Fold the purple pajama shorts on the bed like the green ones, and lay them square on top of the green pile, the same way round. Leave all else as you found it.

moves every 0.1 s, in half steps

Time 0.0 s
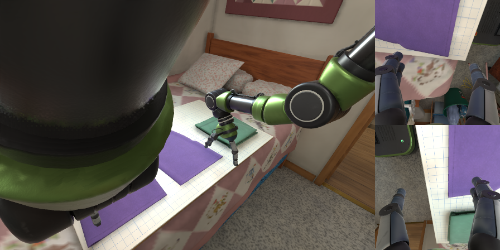C532 R544627399500600500430500571126t500425646i512574647m488574647e574539343 L438617327500600500570500429126t500575645i512426647m488426647e478529279

R501498498 L501498498
R500494506501500502500
R500488521501500504500
R497478542502500508500
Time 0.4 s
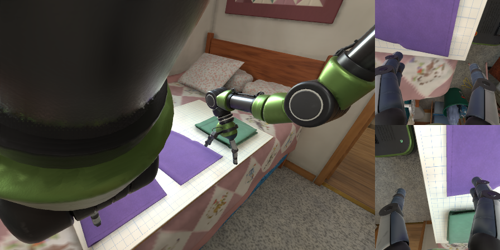C532 R544626401499600500430499571126t500425646i512574647m488574647e574538344 L438617327500600500570500429126t500575645i512426647m488426647e478529279

R496470559503500510500
R496464572505500511500
R495462578506498513500
R495460578506498513500
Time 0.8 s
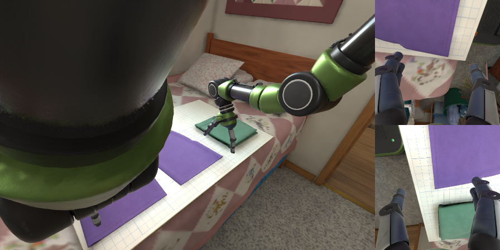C532 R543620415492600503429492570126t500425646i512574647m488574647e572536351 L438617327500600500570500429126t500575645i512426647m488426647e478529279

R496458580504500513500
R494458581504500513500
R496460580504500513500
R494460581506498513500
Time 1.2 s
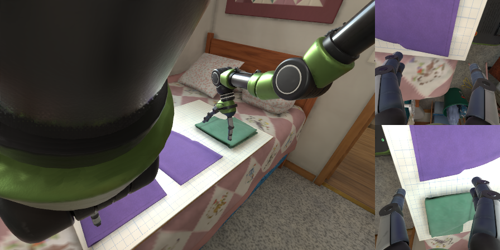C532 R541613429483598504430485570126t500425646i512574647m488574647e571531361 L438617327500600500570500429126t500575645i512426647m488426647e478529279

R496460580506500513500
R493460579506500513500
R495460576506500513500
R496464566505498511500
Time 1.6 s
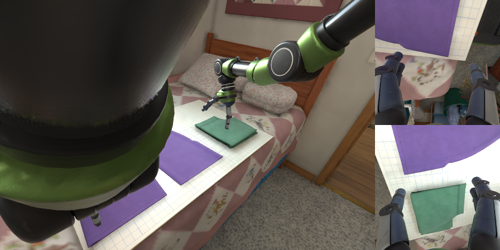C532 R540606444475597508432477569126t500425646i512574647m488574647e570523372 L438617327500600500570500429126t500575645i512426647m488426647e478529278

R499470554503500510500
R499478534502500506500
R499486517
hold
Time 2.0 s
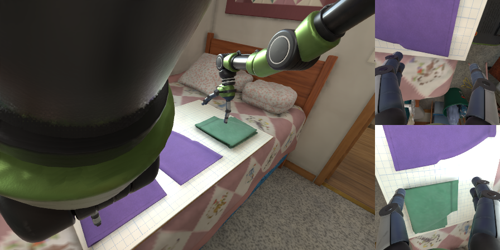C532 R540603450472596508432474569126t500425646i512574647m488574647e569517379 L438617327500600500570500429126t500575645i512426647m488426647e478529278

hold
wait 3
R500496494
hold
hold
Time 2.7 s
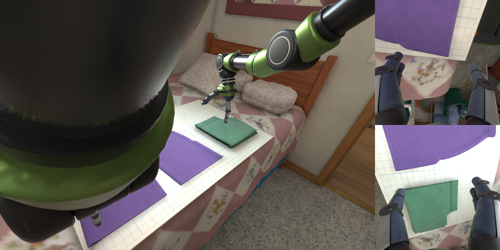C532 R539603450472596508432474569126t500425646i512574647m488574647e569518379 L438617327500600500570500429126t500575645i512426647m488426647e478529278

hold
R497498490504486499500 L503500497500516500500t500499500i500501500m500501500
R492498488508472498500t500501500 L507500496500530500500
R487500483511464495500t500504502i500497501m500497501 L511500495500540500500t500496501i500504501m500504501
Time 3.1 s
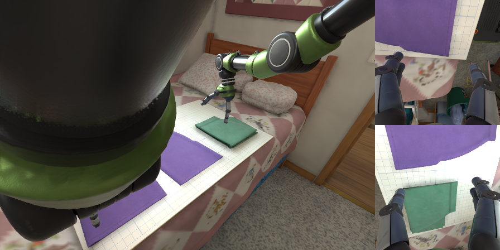C532 R539603449472596508427473563126t500425646i512574647m488574647e569519377 L438617327500600500564500423126t500574646i512427647m488427647e478529279

R482500482511462495500t500502500i500498500m500498500 L513500494500544500500t500498500i500502500m500502500
R481502478510460493500t500505502i500496502m500496502 L515500494500544500500t500495501i500504501m500504501
R477500477510460493500t500501499i500498499m500498499 L515502494500544500500t500499499i500502499m500502499
R473502472510460493500t500504501i500497501m500496501 L519502493500544500500t500495501i500504501m500504501
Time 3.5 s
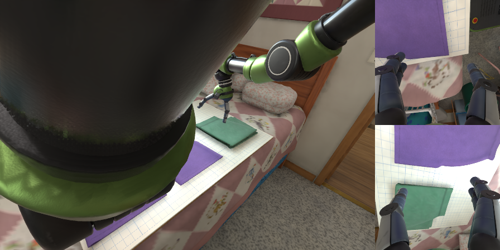C532 R536603446474596508413473542124t500430647i512570648m488570648e567523371 L440617326500600500541500409122t500570646i512431647m488431647e482531278

R471502471510462493500t500512503i500490502m500490502 L521502494500544500500t500499499i500501499m500501499
R470502467510462493500t500501500i500501500m500501500 L523502493500544500500t500495501i500504501m500504501
R467502466509462493500t500508501i500494501m500494501 L524504491501544502500t500499499i500501499m500501499
R465504464509460493500t500495497i500503498m500503498 L524504491501544502500t500496501i500503501m500503501
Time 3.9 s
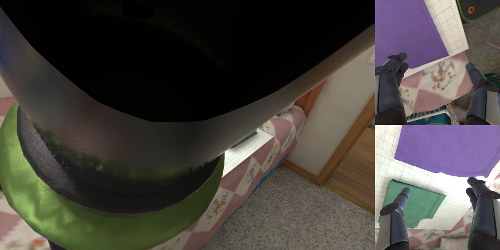C532 R530604441476597507405475519114t500435648i512566649m488566649e565527365 L444618325500600500515500401115t500566646i512434647m488434647e487533275

R465504464509460493500t500501500i500499500m500499500 L524504491500544500500t500490502i500507502m500507502
R465504464509460493500t500513502i500489502m500490502 L524504491500544500500t500498500i500501500m500501500
R465504466509460493500t500501499i500499499m500499499 L525504493500544500500t500492501i500506501m500506501
R465504466508460491500 L525504493500542500500t500503499i500497499m500497499
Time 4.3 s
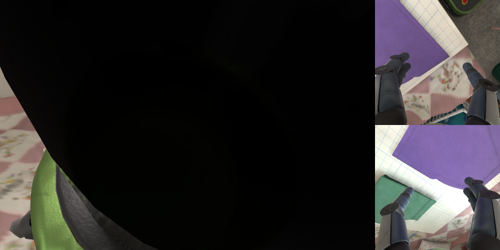C532 R524605435479598506402479493100t500443649i512559649m488560649e564530358 L448619324500600500488500401106t500561647i512438648m488438648e493537271

R465504464508460491500t500495496i500503497m500503497 L525502493500542500500t500492501i500505501m500505501
R465504464507462494500t500499498i500500498m500499498 L524504491500544500500t500502498i500499498m500499498
R463504465507462494500t500503499i500497499m500497499 L524504491502544501500t500500498i500501498m500501498
R465504464507460494500t500503500i500498500m500498500 L525504493502544501500i500500498m500500498
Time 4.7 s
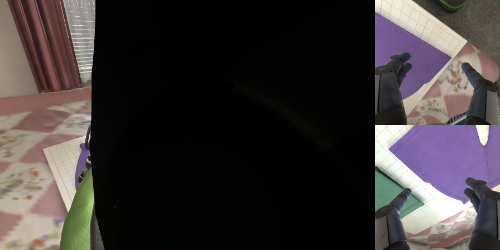C532 R518606430482598506405484472106t500438645i512562647m488561647e563533353 L452620323500600499465500406101t500558647i512440648m488440648e498539266

R465502464507460494500t500511501i500492501m500493501 L525504493500544500500t500497500i500502500m500502500
R465504466505460495500t500503501i500497501m500497501 L525502493500544500500t500485501i500511501m500511501
R465504466505460495500t500510501i500492501m500491501 L524504491500544500500t500498500i500502500m500502500
R464504467505460495500t500499499i500498499m500498499 L527504492500544500500t500493500i500507500m500507500
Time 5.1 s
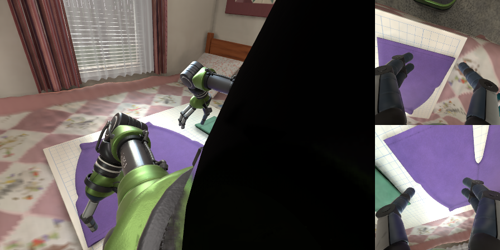C532 R511607423485599504416489446093t500445646i512556647m488556647e562534348 L457621322500600500438500422088t500551646i512446647m488446647e502541260

R465504464505460495500t500505500i500497500m500497500 L525504493500544500500t500503499i500501499m500501499
R467504464505460495500t500498499i500500499m500500499 L525504493500544500500t500498500i500501500m500501500
R467504464505460495500t500505500i500497500m500497500 L524504491502542501500t500501500i500502500m500502500
R465504466505460495500t500510500i500492500m500492500 L525504493502542501500
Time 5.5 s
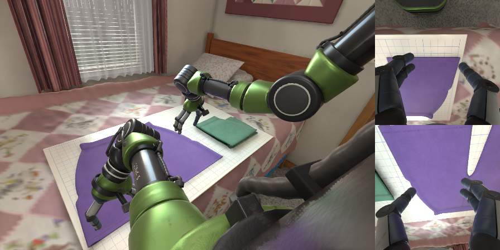C532 R506608418487599504430493429088t500448646i512553647m488553647e562535344 L461622321500600499421500439088t500552646i512447647m488447647e506542254

R465504466505460495500t500501500i500499500m500499500 L526504490500544500500t500499500i500504500m500504500
R465504466503460495500t500504500i500495500m500495500 L525502493500544500500t500495500
R465504466503460495500t500497500i500499500m500499500 L525504493500544500500t500498500i500503500m500503500
R465504466503460495500 L525504493502544499500t500495500i500505500m500505500
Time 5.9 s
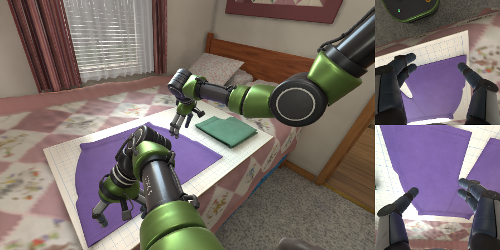C532 R498609412490599503452498412078t500453646i512548647m488548647e561536341 L466622320500600500406500465081t500549646i512451647m488451647e509543247

R465504466503460495500t500500499i500498500m500498500 L525504493502544499500t500488499i500511500m500511500
R465504464503460495500t500504500i500497500m500497500 L526504490500544500500t500498500i500502500m500502500
R465504466503460495500t500502500 L525504493501544502500t500492499i500507500m500507500
R465506466501460496500t500505500i500496500m500496500 L525504493501544502500t500503500i500499500m500499500
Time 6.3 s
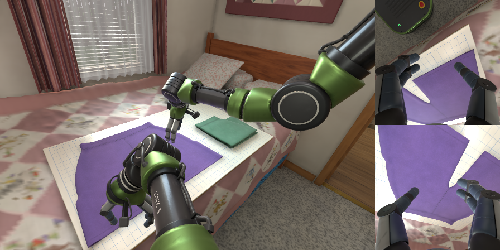C532 R492610406493600502475501403074t500454646i512546647m488546647e560537338 L470623319500600500400500492069t500543646i512457647m488457647e511544241

R465506466501460496500t500512499i500491500m500491500 L525504493502544499500t500499500i500501500m500501500
R465504466501458496500t500502500i500498500m500498500 L525504493502542499500t500502500
R467504466501458496500t500508499i500493499m500493499 L525504493500542500500t500499500
R468504468501460496500t500497500i500500499m500501500 L525502493500544500500t500496500i500503500m500503500
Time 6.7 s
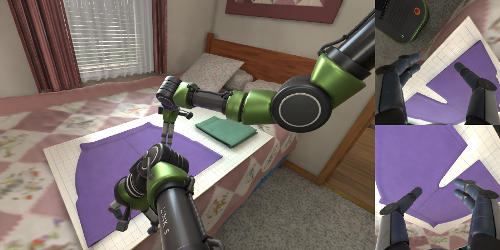C532 R486611400496600502501502400063t500461645i512540647m488540647e559537336 L474624318500600500402500519067t500542645i512458647m488458647e512544234

R470504469499460496500t500499500i500499500m500499500 L523502493500544500500t500498500
R471502473499460498500 L521502494502544499500t500495500i500504500m500504500
R476502476499460498500t500500501i500499500m500499500 L517504495502544499500t500499500i500502500m500502500
R479502479499460498500t500501500i500499500 L515502496502544499500t500496500i500502500m500502500
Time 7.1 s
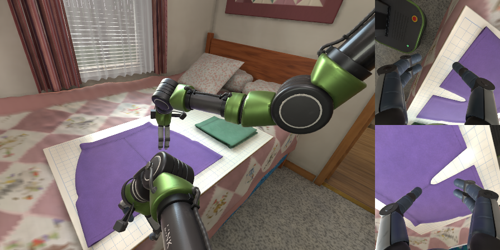C532 R480612395499600501526501403062t500460645i512539646m488539647e559537335 L478625317500600500411500545060t500538645i512461647m488461647e514543229

R482502480499460498500t500501500 L515502494500544500500t500499500i500501500m500501500
R485500483499458498500t500504499i500497500m500497500 L513500496500544500500t500501500
R488500487500460500500t500501500i500499500m500499500 L512500497500540500500
R493500491500474500500 L508500498502528499500
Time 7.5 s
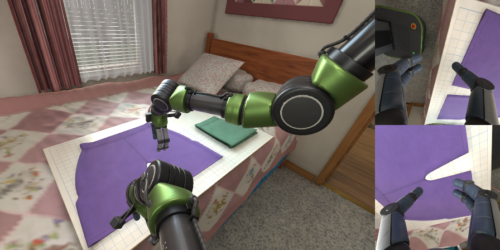C532 R477613392500600500549500413058t500463645i512538646m488538647e559537335 L480625317500600500426500567059t500538645i512462647m488462647e515543226

Rt500499500
Rt500499500
R502498499
L499500498
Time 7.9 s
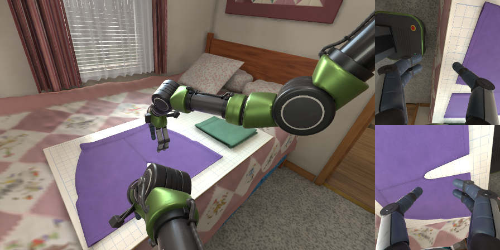C532 R477613392500600500553500415059t500461645i512538646m488538647e559537335 L481625316500600501430500571060t500539645i512462647m488462647e515542225

hold
hold
hold
R504500499500498500500
hold
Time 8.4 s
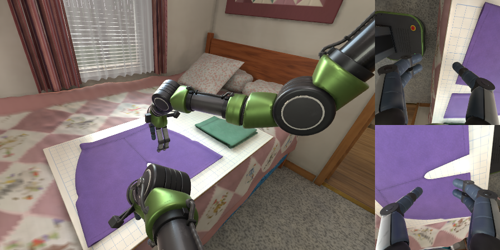C532 R477613392500600500554500416059t500461645i512538646m488538647e559537335 L480625316500600501430500571060t500539645i512462647m488462647e515542225

hold
hold
L502498499
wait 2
R500496500e500508500 Le500508500
Re502514499
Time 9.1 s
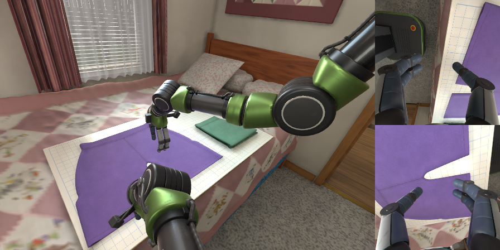C532 R477613392500600500554500416059t500461645i512538646m488538647e560537335 L480625316500600501430500571060t500539645i512462647m488462647e515543225

hold
Re502520499 Le501518496
R502498499e504524499 Le501522496
Re504530499 Le501528496
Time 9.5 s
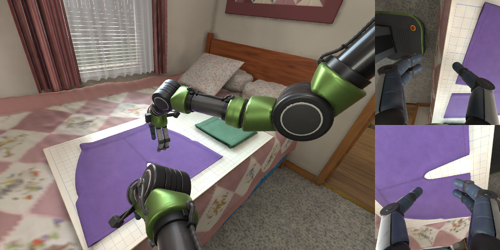C532 R477613392500600500554500416059t500461645i512538646m488538647e560541334 L480625316500600501430500571060t500539645i512462647m488462647e516546224

Re504530499 L502496499e501528496
Re502532499 Le501530496
Re502536499 Le501534496
Re502538499 Le501536496
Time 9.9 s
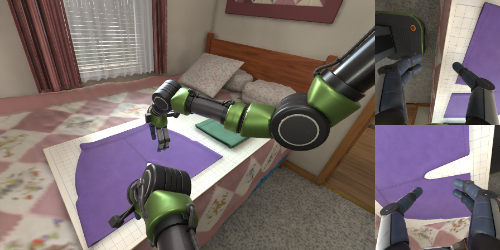C532 R477613392500600500554500416059t500461645i512538646m488538647e561547334 L480625316500600501430500571060t500539645i512462647m488462647e516551222

Re502540499 Le501540496
Re502542499 Le501542496
Re500546500 Le501544496
Re500546500 Le501546498
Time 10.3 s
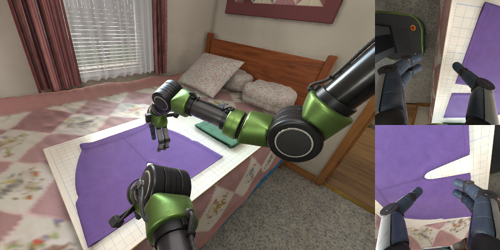C532 R477613392500600500554500416059t500461645i512538646m488538647e562554334 L480625316500600501430500571060t500539645i512462647m488462647e516558221

Re498548501 Le499548498
Re496548501 Le500550500
Re497548503 Le500550500
Re495548504 Le499550502
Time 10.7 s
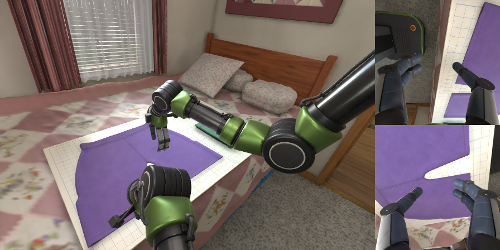C532 R477613392500600500554500416059t500461645i512538646m488538647e561563334 L480625316500600501430500571060t500539645i512462647m488462647e517567221

Re493548504 Le499550502
Re493548504 Le499552504
Re491548505 Le498552507
Re491546505 Le498552507
